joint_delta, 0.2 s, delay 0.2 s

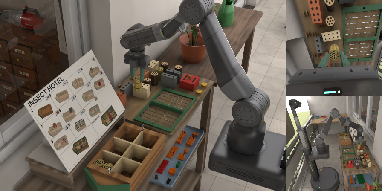R joints 6 43 75 0 62 -92, 604 -120 989, 0 0 -100, -100 7 0, 36. Torso joints 492. Base. Camera -94 1282 1995, 35 -74 -58, -90 -43 0

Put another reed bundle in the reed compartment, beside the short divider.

R439420566500496556490 B500500500
